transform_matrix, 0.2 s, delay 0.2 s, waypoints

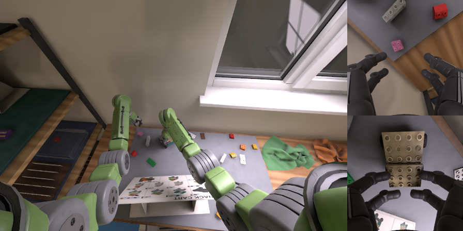R 520 -3 78, -4 -4 -100, 55 -83 1, 47, tips 18 -32 131, 18 31 131, -18 17 126, -18 -16 127. L 600 245 132, 3 3 -100, -67 74 0, 70, tips 19 43 145, 18 -43 145, -18 -43 145, -18 42 145. Base. Camera 110 -3 875, 61 -3 -79, -5 -100 0
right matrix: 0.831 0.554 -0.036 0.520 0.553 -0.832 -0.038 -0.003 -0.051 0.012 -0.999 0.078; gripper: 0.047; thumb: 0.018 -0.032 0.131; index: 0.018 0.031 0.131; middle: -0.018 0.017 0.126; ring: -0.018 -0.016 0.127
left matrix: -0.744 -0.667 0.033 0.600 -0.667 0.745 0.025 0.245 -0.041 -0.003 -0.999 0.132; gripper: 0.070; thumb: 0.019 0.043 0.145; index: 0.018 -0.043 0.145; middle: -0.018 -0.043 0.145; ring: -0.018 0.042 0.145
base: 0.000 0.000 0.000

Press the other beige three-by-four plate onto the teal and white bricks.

right matrix: 0.828 0.560 -0.039 0.519 0.559 -0.829 -0.034 -0.002 -0.051 0.006 -0.999 0.076; gripper: 0.032; thumb: 0.018 -0.023 0.128; index: 0.018 0.018 0.126; ring: -0.018 -0.016 0.126
left matrix: -0.744 -0.667 0.034 0.600 -0.667 0.745 0.017 0.245 -0.036 -0.010 -0.999 0.133; middle: -0.018 -0.042 0.145
